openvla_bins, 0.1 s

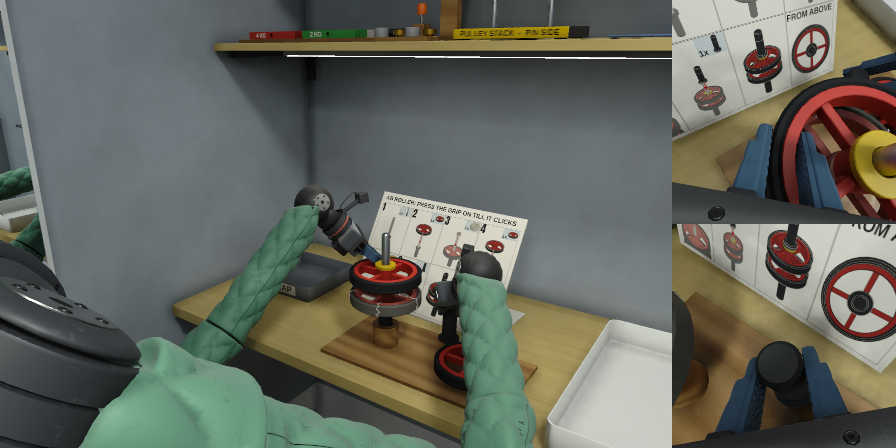R 256 190 1273, -8 46 89, 99 -6 12, 31. L 102 86 1321, 72 62 31, 14 31 -94, 21. Base. Camera 680, -2 -95 -31

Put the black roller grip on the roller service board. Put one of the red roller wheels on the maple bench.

128 131 129 128 128 128 0 128 128 128 128 128 128 2 128 128 128
